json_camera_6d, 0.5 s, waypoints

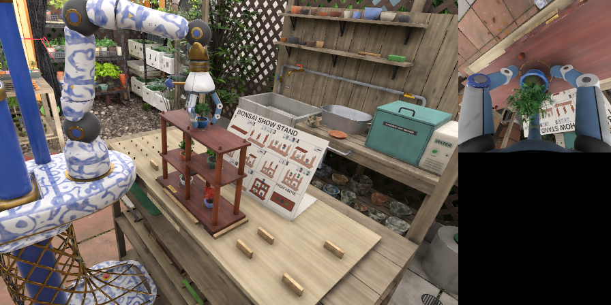R -90 -103 864, -1 93 36, 34 -34 88, 62, tips 0 -39 147, 33 19 146, -34 19 146. Base. Camera 640, 8 -89 -46
{"arm": {"position": [-0.090, -0.103, 0.864], "rotation": [-0.940, -0.132, 0.314, 0.341, -0.340, 0.877], "gripper": 0.062, "thumb": [0.000, -0.039, 0.147], "index": [0.033, 0.019, 0.146], "middle": [-0.034, 0.019, 0.146]}, "base": [0.000, 0.000, 0.000]}

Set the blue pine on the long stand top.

{"arm": {"position": [-0.087, -0.145, 0.842], "rotation": [-0.940, -0.136, 0.312, 0.341, -0.350, 0.873], "gripper": 0.084, "thumb": [0.000, -0.050, 0.147], "index": [0.044, 0.025, 0.146], "middle": [-0.043, 0.025, 0.147]}, "base": [0.000, 0.001, 0.000]}
